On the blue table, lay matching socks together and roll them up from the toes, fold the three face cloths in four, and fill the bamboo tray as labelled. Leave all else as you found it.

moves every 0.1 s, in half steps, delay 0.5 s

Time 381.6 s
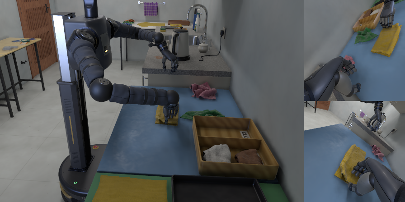C527 R526668530498599513513487598027t515525624i521568625m504568625r488569622l472571610e457602474 L534634636499600500422499562036t514479624i521428625m504428625r487427622l472425609e478591722

R500502500
hold
R500504500
hold
hold
R500504500m500501501
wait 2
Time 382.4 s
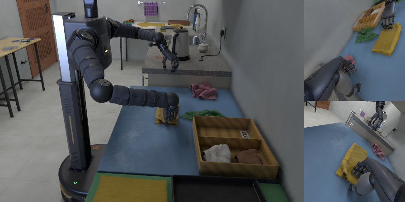C527 R526668530498599513513488598028t515525625i521568625m504568625r488569622l472571610e457603474 L534634636499600500422499562036t514479624i521428625m504428625r487427622l472425609e478591722

Ri500501501
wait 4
R498506501
Rt500504500i500495500m500497501r500496500l500496500
Rt500505500i500493500m500495500r500495500l500494500
Rt500506500i500493500m500494500r500494500
Rt500505500i500492499m500494499r500494500l501493499
Rt500505500i500492499m500494500r500494500l501493499
Rt500505500i500492499m500495500r500494500
Rt500505499i500493499m500495500r500494500l500496500
R499508498t500506500i500493500m500495500r500494500l500496500
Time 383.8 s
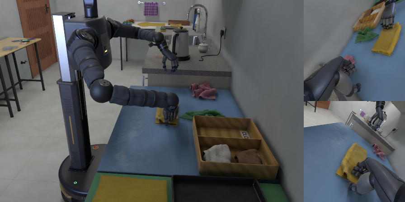C527 R527668530499599513513487598021t515529625i521564626m504565626r488565622l472567610e457603474 L534634636499600500422499562036t514479624i521428625m504428625r487427622l472425609e478591722

Rt500507500i500493500m500495500r500494499l500496500
R498508496t500502499i500499499m500495500r500494499l500496500
Rm500494499r500494500l500496500
R498508496m500493499r500495500l500496500
Rt501510498i499493499m500498499l500495500
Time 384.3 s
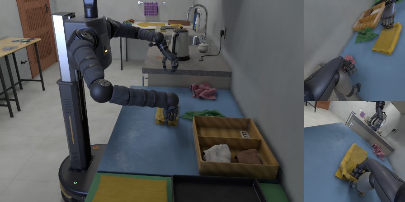C527 R527668530499599513513487598009t515533625i521556626m504558625r488557622l473559609e457603474 L534634636499600500422500562036t514479624i521428625m504428625r487427622l472425609e478591722

Rt502519495i499489497m500497498
Rt503526492i499485495m501496497
R498506496t503527490i499486494m501494497
hold
Rr500499500
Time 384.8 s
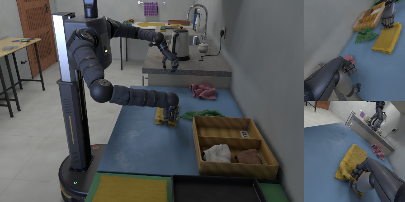C527 R527668531499599513513487598008t515532625i521556626m504553626r487549622l472552609e456603474 L534634636499600500422500562036t514479624i521428625m504428625r487427622l472425609e478591722

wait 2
R500496500496500500500
R499490503492500502500
R499478507487500502500
R501468511485500501500
R503464514482500500500
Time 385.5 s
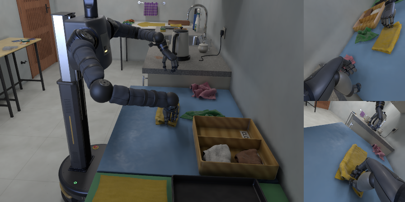C527 R527668530499599513513487598004t515535625i522553626m504555626r487548622l472549609e456603474 L534634636499600500422499562036t514479624i521428625m504428625r487427622l472425609e478591722

R502468517482500500500
R501468520483500502500
R502468521483500502500
R504470525480500501500
R502474526480500501500
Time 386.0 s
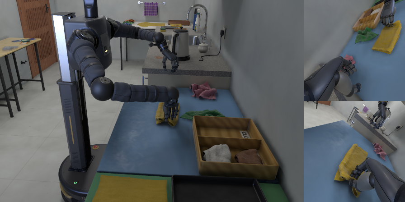C527 R527662532498600501513500599004t515535625i522553626m504555626r487547622l472549609e459598473 L534634636499600500422499562036t514479624i521428625m504428625r487427622l472425609e478591722

R503478523485500501500
R502486517491500500500
R500492509496498500500
hold
R500498500500500500500
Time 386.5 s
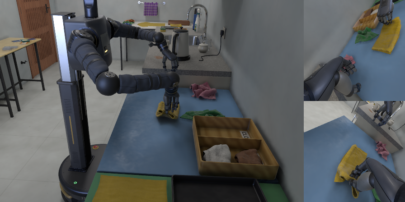C527 R527653537497599483513517598003t515535625i522552626m504555625r487547622l472549609e465594476 L534634636499600500422499562036t514479624i521428625m504428625r487427622l472425609e478591722

R500500500
R501498502
R502492508494500501500
R504484516486500503500
R505478527479502504500e543476527
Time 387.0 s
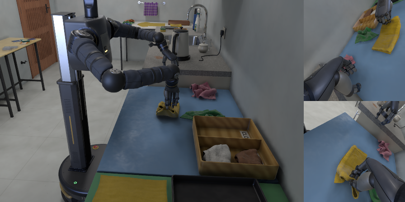C527 R527651540497598479513521597003t515535625i522552626m504555625r487547622l472549609e468593477 L534634636499600500422499562036t514479624i521428625m504428625r487427622l472425609e478591722

R505474536472502503500
R507474539470502502500
R507480539471502504500
R508488541471500504500
R507496544471500504500
R506500546471500504500
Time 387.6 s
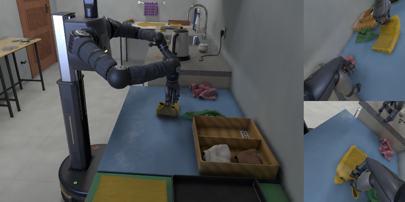C527 R528647544494593465513536592003t515535625i522552626m504554625r487547622l472549609e476588482 L534634636499600500422499562036t514479624i521428625m504428625r487427622l472425609e478591722

R506502546471500504500
R506504546471500506500
R506506546473500505500
R505508545477500503500
R506508542481500503500
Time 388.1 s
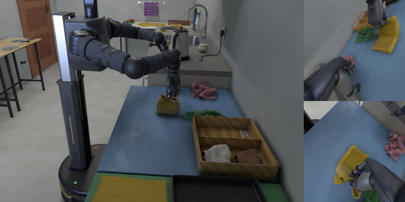C527 R530643555491580440512560579003t515535625i522552626m504554625r487547622l472549609e491584499 L534634636499600500422499562036t514479624i521428625m504428625r487427622l472425609e478591722

R504514538485500501500
R503522537487498502500
R505528536489498501500
R506532533489500501500
R504528525491500500500
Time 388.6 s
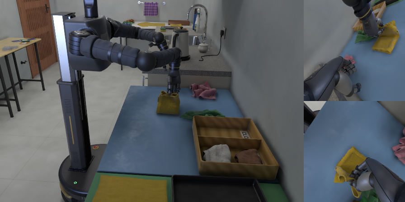C527 R532645568488562422510578561003t514535625i522551626m504554625r487547622l472549609e500584520 L534634636499600500422499562036t514479624i521428625m504428625r487427622l472425609e478591722

R500520518494500501500
R500510509
hold
hold
hold
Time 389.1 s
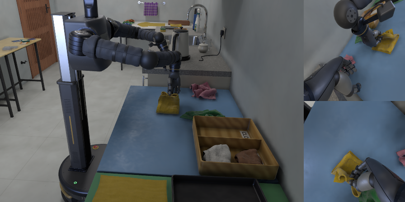C527 R533651576487554417509584554002t514535625i522551626m504554625r487547622l472549609e502588536 L534634636499600500422499562036t514479624i521428625m504428625r487427622l472425609e478591722

hold
R499504503498500501500 L500492504
R501508506496500500500 L499482512
R501510511494500501500 L499474521
R500512513492498502500e495522530 L498470528
R500514513492498502500e495518530 L498470530
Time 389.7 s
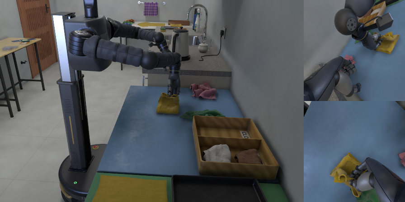C527 R533653577487553416508585553002t514535625i522551626m504554625r487547622l472549609e502589538 L534634636499600500422499562036t514479624i521428625m504428625r487427622l472425609e478591722

R501514511492500502500e496512531 L498472530
R503514510493500499500e495514530 L498474532
R501516511493500499500e492520529 L497478533
R500514509e494518523 L498480535
R499514507496498502500e494514519 L497484538
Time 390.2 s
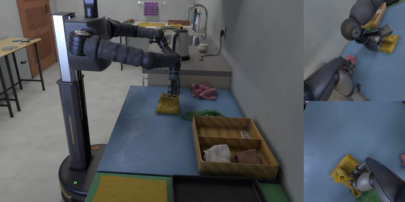C527 R533655579487549414507587548002t514535625i522551626m504554625r487547622l472549609e501592544 L534628641499600500422500562036t514479624i521428625m504428625r487427622l472425609e474586725

R500514504e497508515 L498486539
R501514506e496508513 L497488538
R502510504 L496490531
R501508502 L497494524
hold
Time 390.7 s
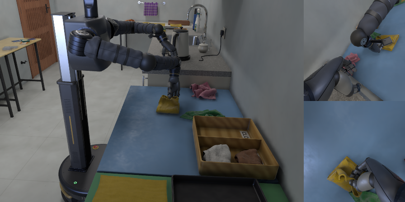C527 R533659582487543411506590543002t514535625i522551626m504554625r487547622l472549609e499596551 L533622651499600500422500562036t514479624i521428625m504428625r487427622l472425609e466580730

L499500503
L500500500
hold
hold
R498498501t502518493i498493497m500498498r500504500l499504501 L500500500
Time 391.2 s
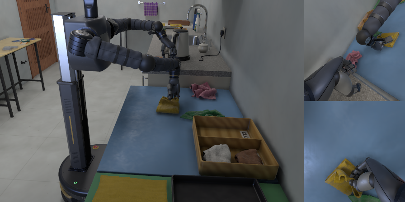C527 R534662583487543411506590542002t514535625i522551626m504554625r487547622l472549609e498598553 L533619659499600500422500562036t514479624i521428625m504428625r487427622l472425609e460576732

R498496501500502500500t501506497i499503499m500504500r500508500l499508501
R501496502t501497500i499510500m500508501r500513500l499513501
Rt501495500i500510500m500507501r500509500l500510500
Rt501494500i500508499m500506500r500508500
Ri500504500m500502500l501504499
Rt500499500i500501500r500503500
Ri500499500
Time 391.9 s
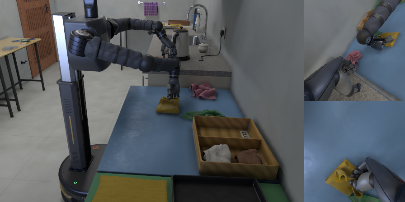C527 R534662583486543411506590543005t514536624i521555626m504557625r487552622l472554610e499597554 L533619659499600500422499562036t514479624i521428625m504428625r487427622l472425609e460576732

Rt500502500i500499500r500497500l500498500
Rt501507498i500498499m500498499r500495500l500495500
R498498501502500499500t501508498i500497499r500496500l500496500
R500500504504500498500t500504499i500498499r500499500l500499500
R503502510504500500500t500497501i500501501m500501500r500504500l500504500
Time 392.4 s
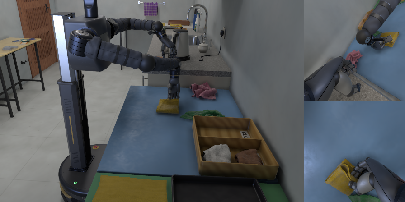C527 R534661583486543411506590542018t515531624i521563625m504563625r487563622l472564609e499597554 L533620659499600500422499562036t514479624i521428625m504428625r487427622l472425609e460576732

R503502519508500498500t499494502i500502501m500502501r500505500l500505500
R504500525510500497500
R504498525511500499500r500502500l500502500
R503498523513500498500t500498500r500501500
R503498523513500498500
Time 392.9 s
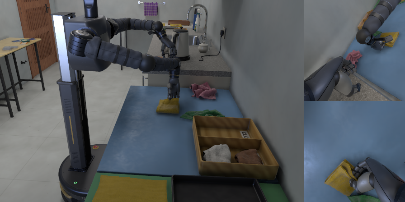C527 R534662585486545412507589545012t515535623i521562625m504562625r487560622l472563609e498597554 L533620659499600500422499562036t514479624i521428625m504428625r487427622l472425609e460576732

R503496523513500498500
R503496519511500499500
R502496513506500499500
R501498506504500498500
hold
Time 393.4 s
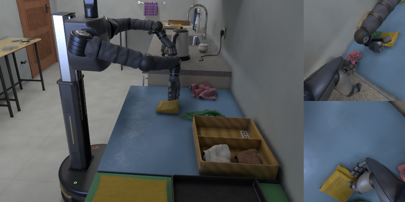C527 R535662591487554417508584553018t515530625i521563625m504563626r487564622l472565609e498597555 L533620659499600500422499562036t514479624i521428625m504428625r487427622l472425609e460576732

hold
R501488497506506499500t500497500i500503500m500503500r500503500l500503500
R501474497512512496500
R500462496518518495500
R497454495521522494500
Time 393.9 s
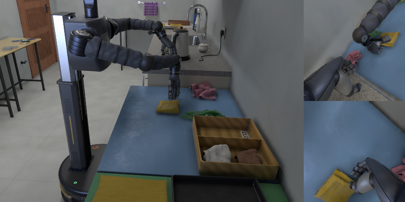C527 R535661595488559420509581558018t515530624i521563625m504563626r487564622l472565609e498597555 L533620659499600500422499562036t514479624i521428625m504428625r487427622l472425609e460576732

R496452493523524493500e508476433
R496458493525524492500t501497500i500504500m500503500r500504500l500504500e508468433
R496468493525524492500t501496500m500504500l500505500
R495480494523526493500
R494490492520528490500t500498500
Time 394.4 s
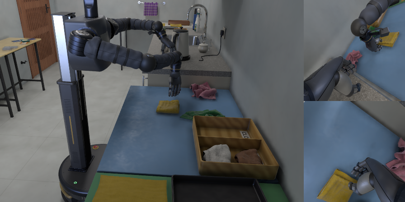C527 R535654594481569430520572566024t514527624i521566625m504566626r487567622l472568609e500595545 L533620659499600500422499562036t514479624i521428625m504428625r487427622l472425609e460576732

R492494488515528486500
R491494487514528484500
R488496486514528484500
R486498482514528484500
R486496480513530486500
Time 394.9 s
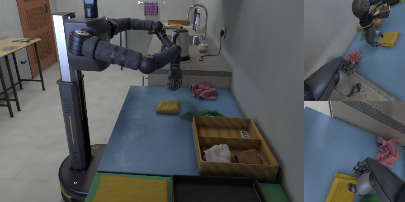C527 R534647593474584453542554573031t515523624i521570625m504570626r487570622l472573609e500593528 L533620659499600500422499562036t514479624i521428625m504428625r487427622l472425609e460576732

R485496479513530486500
R484498477514528484500
R482500478514528484500
R482500478512528485500
R484498477512528485500e472510458
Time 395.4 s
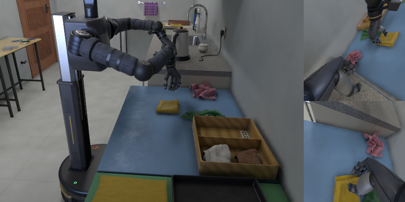C527 R530646589477594473570535562032t515523624i521570625m504570626r487570622l472573609e495596514 L533620659499600500422499562036t514479624i521428625m504428625r487427622l472425609e460576732

R484498477514530484500
R484500477515530486500
R484502477512528485500
R483506480510528484500
R483512480505530484500
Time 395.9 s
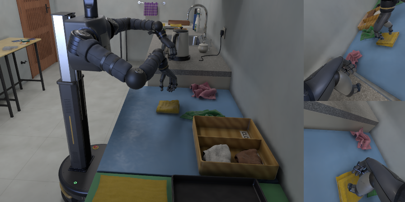C527 R526646584486598489587517546032t515523624i521570625m504570626r487570622l472573609e487600501 L533620659499600500422499562036t514479624i521428625m504428625r487427622l472425609e460576732

R483524480503530483500
R483534480503530483500
R484542481503532483500
R487546484503530483500e475540508
R491554491502524486500e480534510
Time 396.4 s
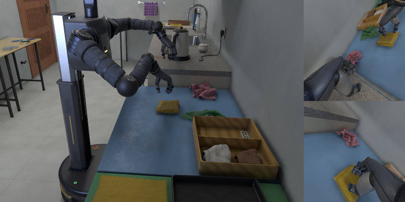C527 R522647579501600502598499520032t515523624i521570625m504570626r487570622l472573609e478607494 L533619659499600500422499562036t514479624i521428625m504428625r487427622l472425609e460576732

R497556495500516491500
R499550498500510496500
R499538498499506498500
R499522498499504498500
R499508498500502500500
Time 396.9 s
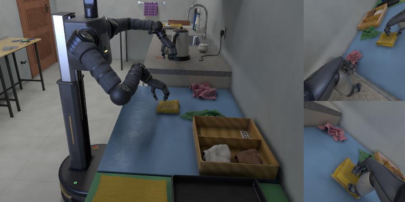C527 R519660574518598502598483491032t515523624i521570625m504570626r487571622l472573609e471617495 L533619659499600500422499562036t514479624i521428625m504428625r487427622l472425609e460576732

Ri500501500
hold
hold
R500502500m499500499
R500504500r500501500
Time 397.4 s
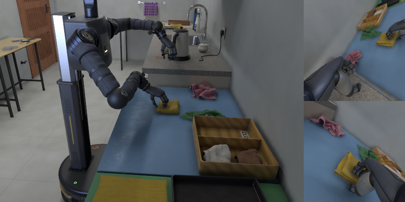C527 R519667574519598501597481487032t515523624i521570625m504570626r487571622l472573609e469622497 L533620659499600500422499562036t514479624i521428625m504428625r487427622l472425609e460575732

hold
hold
R500504500
hold
Rm500499501
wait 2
R499504498499500498500r501500500
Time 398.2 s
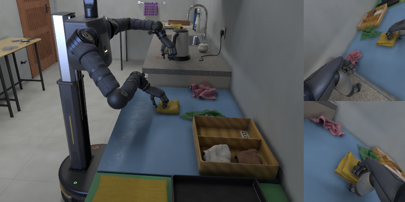C527 R519667574519598501597481487032t515523624i521570625m504571625r487571622l472573609e469622497 L533619659499600500422499562036t514479624i521428625m504428625r487427622l472425609e460575732

R499504498499500494500m501500500
R499506498499500494500
hold
R500504500501500497500t500502500i500499500m500499500r499494500l500494500
R500504500500500496500t500509498i500496499m500498499
R498504501499500494500t501515497i500493499m500496499
R498504501498500492500t502520495i500490498m500495499r500497500l501498500
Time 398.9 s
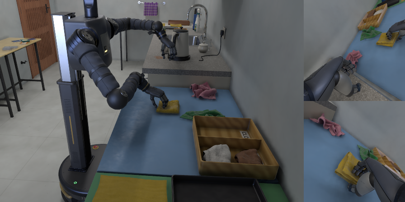C527 R519667574523597500597478487032t515523624i521570625m504570625r488571622l472573609e468622497 L533620659499600500422499562036t514479624i521428625m504428625r487427622l472425609e460575732

R497506499499500489500t501516495i499491498m500495499l501498500
R496506500499500489500t501512496i499491498m500495499r500497500l500497500
R496504500499500489500m500495499r500496500l500497500
R498504501500500491500i500492498l500497500
R498506501499500494500t501508497i500492498m500495499r500497500
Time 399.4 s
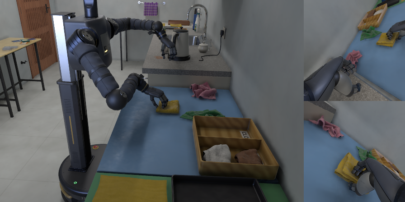C527 R519668574528596500595473488019t516533623i521567625m504568624r487566622l472567609e467623497 L533620659499600500422499562036t514479624i521428625m504428625r487427622l472425609e460576732

Ri500491498l500498500
Rt501509497r500498500
R500506500m500495499r500497499l500498500
Rt501510497i500491497
Rm500495499
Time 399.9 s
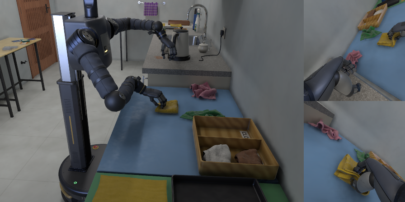C527 R519668574537593499592463488007t516541621i521563624m504564624r487562622l473563609e465625497 L533619659499600500422499562036t514479624i521428625m504428625r487427622l472425609e460575732

R498504501i500490497m500495499r500497500l500499500
Rt501510496m500494498l500499500
hold
Rt501511496i499489497m500494498l500499500
hold
R500498500500500500500
R502494499501500502500t501512495m500494498r501497499l500499500
R502488499i500489496
R504478498m501494498
R506470499
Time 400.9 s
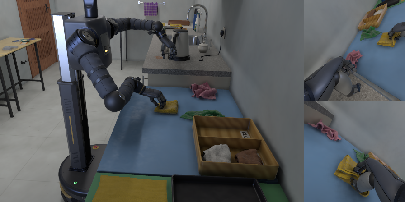C527 R519668574538593498592462488005t516542622i521562625m504562625r487559622l472559609e465625497 L533619659499600500422499562036t514479624i521428625m504428625r487427622l472425609e460575732

R506466499
R504468500499500498500m500494498
R505468497498498496500e512486496
R507468496e512484494
R506468495499500498500i499488496l500499500e511486495
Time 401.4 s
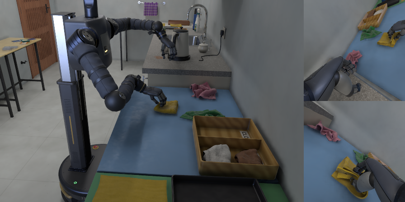C527 R520663573537593499592463488005t517542622i521562625m504561625r488557621l472559609e466624497 L533619659499600500422499562036t514479624i521428625m504428625r487427622l472425609e460576732

R506470495498500496500
R503478496
R504486498r500499500
R502494499
hold
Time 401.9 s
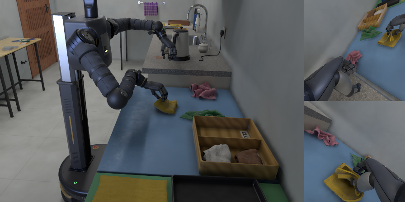C527 R522654573539592498591461489005t517542622i521562625m504561625r488557621l472558609e469621496 L533620659499600500422499562036t514479624i521428625m504428625r487427622l472425609e460576732

hold
hold
hold
R498506501
R496512502
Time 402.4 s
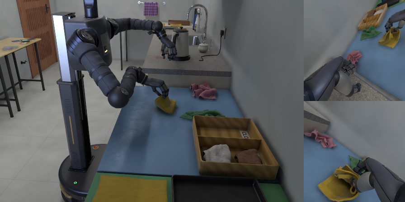C527 R522651572540592497591460489005t517542622i520562625m504561625r488556621l472558609e470620495 L533619659499600500422499562036t514479624i521428625m504428625r487427622l472425609e460576732

R496520502
R496524505501500502500
R494528505
R493528504503502501500
R492528502504502503500e495506503
R492528502502500504500
R496528500500500504500
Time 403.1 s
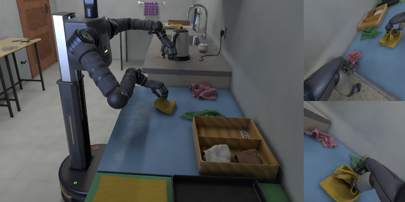C527 R522655573539592498591461489005t517542622i520562625m504561625r488556621l472558609e468621496 L533619659499600500422499562036t514479624i521428625m504428625r487427622l472425609e460576732

R496528500500500504500
R496522502502500504500t501513495
R496516500
R497510499
R497508499499500503500
